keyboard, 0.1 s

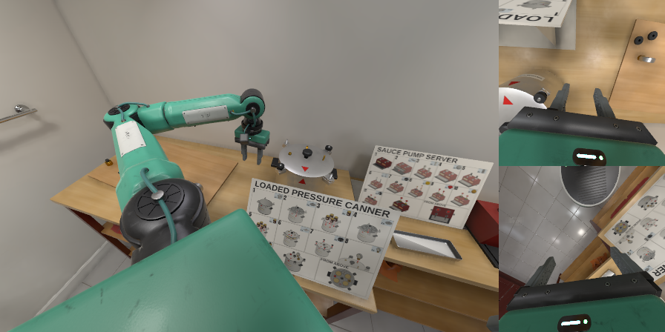R 370 307 -24, 0 100 0, -54 0 84, 110. L 9 395 489, 0 100 0, -91 0 42, 48. Base. Head 57 41. Camera 1454, 0 66 75, 100 0 0

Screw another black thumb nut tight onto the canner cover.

L> a22 f7 s3 q8
